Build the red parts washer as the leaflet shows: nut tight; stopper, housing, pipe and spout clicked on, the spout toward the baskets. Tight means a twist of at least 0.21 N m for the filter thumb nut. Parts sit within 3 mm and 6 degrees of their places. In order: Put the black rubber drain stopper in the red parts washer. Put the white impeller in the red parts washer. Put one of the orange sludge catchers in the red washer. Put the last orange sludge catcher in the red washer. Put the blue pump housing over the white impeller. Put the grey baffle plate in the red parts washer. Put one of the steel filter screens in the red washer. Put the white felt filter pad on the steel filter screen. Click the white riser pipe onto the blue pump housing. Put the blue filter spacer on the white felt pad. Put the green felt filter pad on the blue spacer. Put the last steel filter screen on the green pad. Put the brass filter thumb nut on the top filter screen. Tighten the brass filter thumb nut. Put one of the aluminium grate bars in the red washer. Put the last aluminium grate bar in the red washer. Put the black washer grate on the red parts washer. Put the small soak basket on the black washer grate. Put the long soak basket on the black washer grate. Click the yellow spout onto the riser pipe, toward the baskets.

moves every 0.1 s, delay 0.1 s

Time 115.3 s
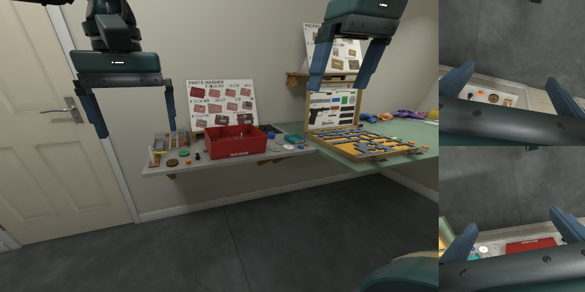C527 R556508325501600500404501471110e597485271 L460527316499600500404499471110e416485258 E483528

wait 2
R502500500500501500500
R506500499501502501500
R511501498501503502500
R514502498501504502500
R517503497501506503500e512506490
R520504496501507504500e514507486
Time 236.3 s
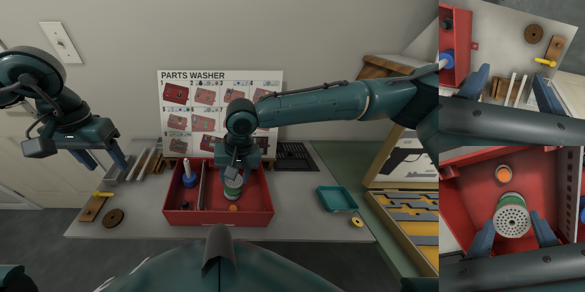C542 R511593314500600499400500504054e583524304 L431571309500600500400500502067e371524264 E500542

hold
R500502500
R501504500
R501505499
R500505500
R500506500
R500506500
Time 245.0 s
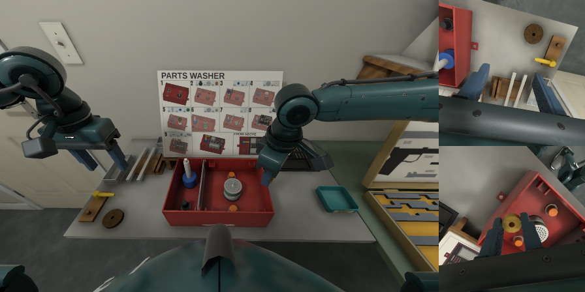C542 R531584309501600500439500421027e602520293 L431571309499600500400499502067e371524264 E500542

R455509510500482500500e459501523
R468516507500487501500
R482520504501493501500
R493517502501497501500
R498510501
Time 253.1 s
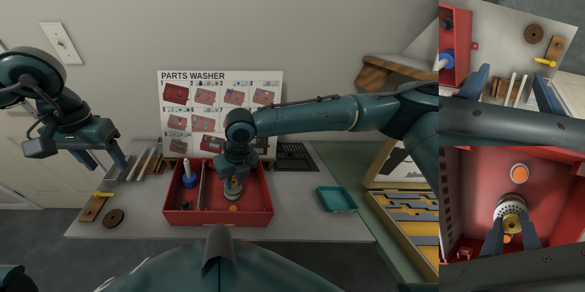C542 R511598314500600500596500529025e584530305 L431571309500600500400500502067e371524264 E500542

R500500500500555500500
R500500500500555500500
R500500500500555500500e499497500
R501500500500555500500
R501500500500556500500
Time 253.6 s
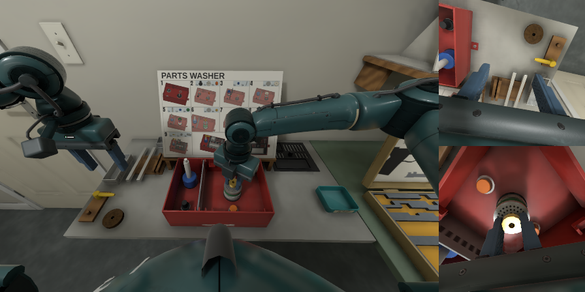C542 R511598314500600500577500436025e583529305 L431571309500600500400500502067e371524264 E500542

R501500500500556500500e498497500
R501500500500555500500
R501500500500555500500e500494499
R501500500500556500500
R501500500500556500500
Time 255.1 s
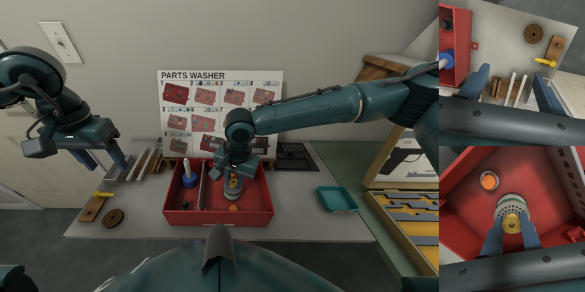C542 R511598314501600500414500550025e582523305 L431571309500600500400500502067e371524264 E500542

R500499499500556500500
R500499499500555500500
R500499499500543500500
R500499499500523500500
hold
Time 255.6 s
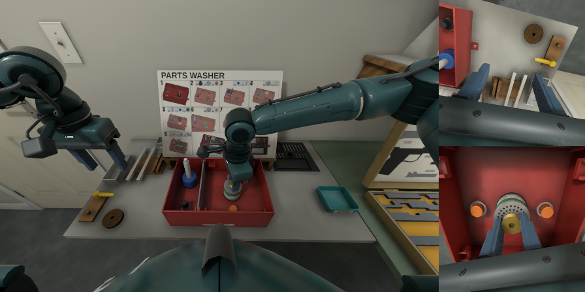C542 R511598314501600500483500599025e581521304 L431571309500600500400500502067e371524264 E500542

hold
hold
R500499499500499500511
hold
hold
R500500501
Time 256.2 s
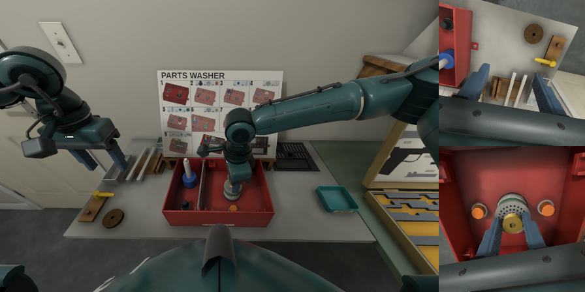C542 R511598314501600500485500599036e581521304 L431571309500600500400500502067e371524264 E500542

R500500501500488500500e499498500
R500500500500468500500
R500500500500452500500
R500501500500446500500
R500500500500445500500e501503500
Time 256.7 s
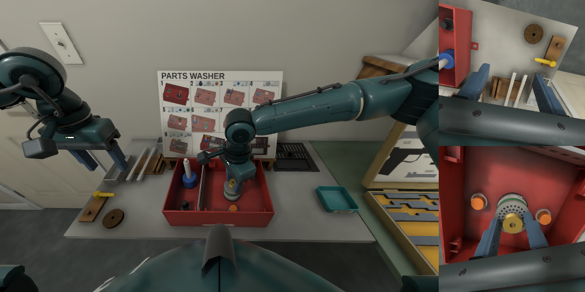C542 R511598314501600500449500586036e581522305 L431571309500600500400500502067e371524264 E500542

R500500500500445500500
R500500500500445500500
R500500500500445500500
R500500500500446500500e499504501
R500500500500445499500
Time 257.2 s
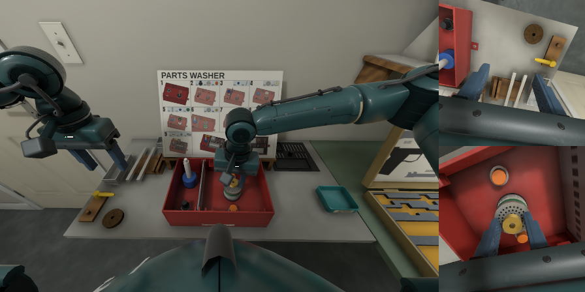C542 R511598314500600500400500505036e582524305 L431571309500600500400500502067e371524264 E500542

R500500500500445499500
R500500500500445500500e500503500
R500500500500446500500
R500500500500445500500
R500500500500446500500
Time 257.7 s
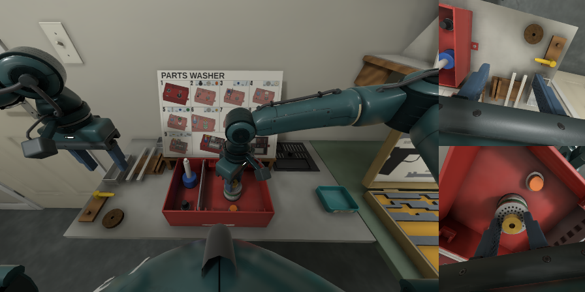C542 R511598314501600500441500419036e583526305 L431571309500600500400500502067e371524264 E500542

R500500500500445500500e501501500
R500500500500445500500
R500500500500446500500
R500500500500446500500
R500500500500445500500e500501500
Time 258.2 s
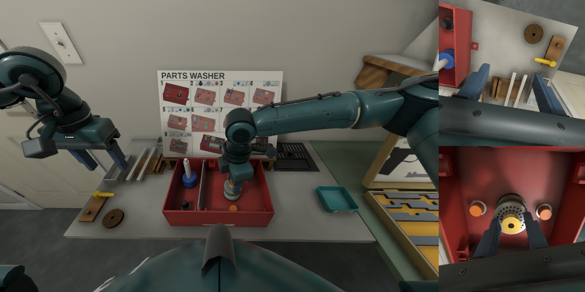C542 R511598314500600500534500406036e583528305 L431571309500600500400500502067e371524264 E500542

R500500500500445499500
R500500501500446500500
R500500500500445500500
R500500500500446500500e501501500
R500500500500445500500
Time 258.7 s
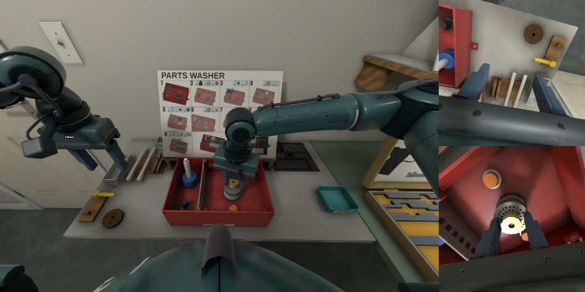C542 R511598314501600500597499476036e583530305 L431571309500600500400500502067e371524264 E500542

R500500500500445500500
R500500500500446500500e501501500
R500500500500445500500
R500500500500457500500
R500501500500478500500
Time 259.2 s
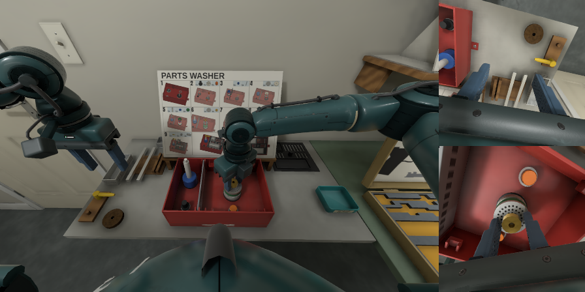C542 R511598314501600500574500567036e583531305 L431571309500600500400500502067e371524264 E500542

R500500500
hold
hold
R500500500500500500464
hold
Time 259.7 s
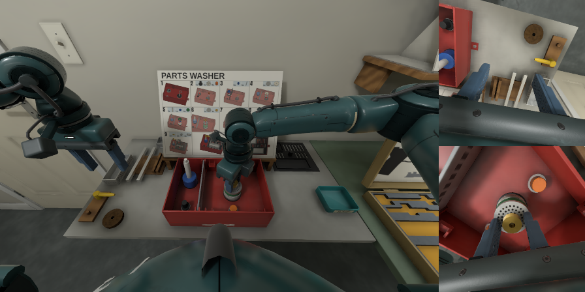C542 R511598314501600500559500580036e584531305 L431571309500600500400500502067e371524264 E500542

hold
hold
hold
hold
R500500500500512500500
R500500500500533500500e499498500
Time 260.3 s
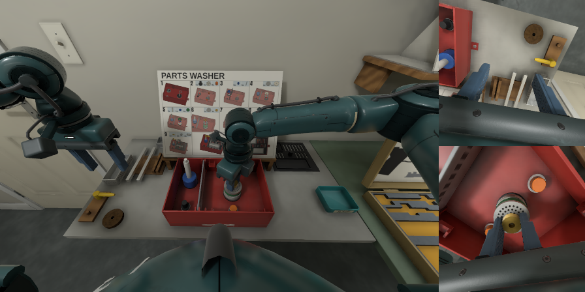C542 R511598314501600500559500581025e584531305 L431571309500600500400500502067e371524264 E500542

R500500500500549500500
R500500500500554500500e499497500
R500500500500555500500
R500500500500554500500e499496500
R500500500500555500500
